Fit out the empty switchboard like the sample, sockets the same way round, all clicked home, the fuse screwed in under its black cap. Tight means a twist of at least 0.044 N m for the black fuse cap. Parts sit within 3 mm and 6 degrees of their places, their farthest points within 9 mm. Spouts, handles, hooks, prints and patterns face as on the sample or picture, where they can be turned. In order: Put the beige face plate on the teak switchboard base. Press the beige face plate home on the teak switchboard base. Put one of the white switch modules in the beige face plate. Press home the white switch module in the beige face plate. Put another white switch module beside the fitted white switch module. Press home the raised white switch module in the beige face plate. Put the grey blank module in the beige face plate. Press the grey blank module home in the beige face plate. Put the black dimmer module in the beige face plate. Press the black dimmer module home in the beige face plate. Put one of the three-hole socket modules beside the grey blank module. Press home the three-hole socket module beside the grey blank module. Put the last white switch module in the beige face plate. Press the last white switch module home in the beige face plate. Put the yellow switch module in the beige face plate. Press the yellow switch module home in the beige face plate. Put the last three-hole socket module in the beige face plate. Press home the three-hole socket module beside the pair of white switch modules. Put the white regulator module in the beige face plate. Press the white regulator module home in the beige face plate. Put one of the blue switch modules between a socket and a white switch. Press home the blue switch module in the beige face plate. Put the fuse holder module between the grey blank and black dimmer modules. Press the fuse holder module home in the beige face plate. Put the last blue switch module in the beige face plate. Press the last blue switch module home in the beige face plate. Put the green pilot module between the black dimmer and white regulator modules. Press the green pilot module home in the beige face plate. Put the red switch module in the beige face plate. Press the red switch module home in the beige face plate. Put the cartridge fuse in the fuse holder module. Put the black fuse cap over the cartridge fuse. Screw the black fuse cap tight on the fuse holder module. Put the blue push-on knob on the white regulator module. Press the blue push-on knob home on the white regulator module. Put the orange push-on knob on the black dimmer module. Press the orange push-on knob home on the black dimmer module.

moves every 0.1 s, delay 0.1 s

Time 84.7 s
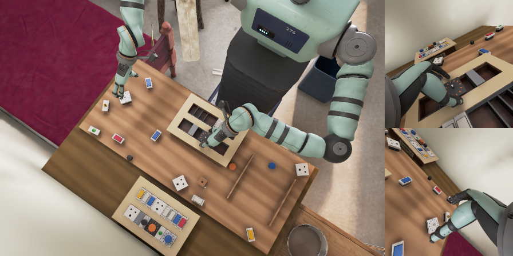C576 R442736344500600500445500417081t513490603i518589604m503590605e468656427 L513758300466591522555501584036t512494604i512427606m505463556e610714283

Lm500500505
hold
hold
Lm500500501
hold
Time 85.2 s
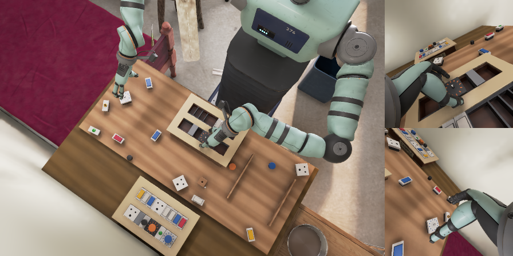C576 R442736344500600500445500417081t513490603i518589604m503590605e468656427 L513758300466591522555501584038t513495604i512427606m505463562e610714283

L501498500
L501497500499500499500t500499500
L501492502497500495500
L501487503494500491500t500497500i501501500
L500489503493500489500t500492500i501507500
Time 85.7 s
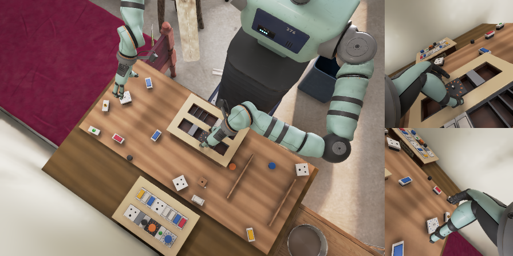C576 R442736343500600500445500417081t513490603i518589604m503590605e468656427 L513756301470594519555501584037t513495604i512427606m505463562e609712283

L500494502493499488500t500488500i500510500
L500496501493500488500t500489500i500511500
L500497501493500489500t500490500i500511500
L500498502492500489500t500496500i500506500
